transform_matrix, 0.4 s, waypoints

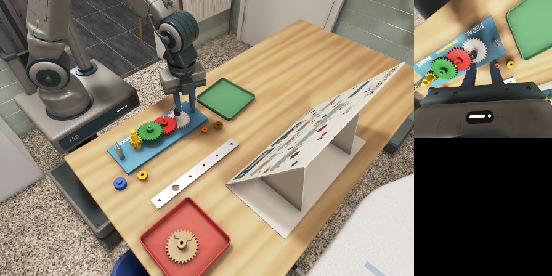R 479 184 95, 0 2 -100, 45 89 1, 30. Base. Camera 885 -177 617, -41 47 -78, 74 68 1
matrix: -0.894 0.449 0.000 0.479 0.449 0.894 0.016 0.184 0.007 0.014 -1.000 0.095; gripper: 0.030
base: 0.000 0.000 0.000

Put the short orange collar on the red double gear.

matrix: -0.894 0.448 -0.002 0.534 0.448 0.894 0.017 0.206 0.009 0.014 -1.000 0.060
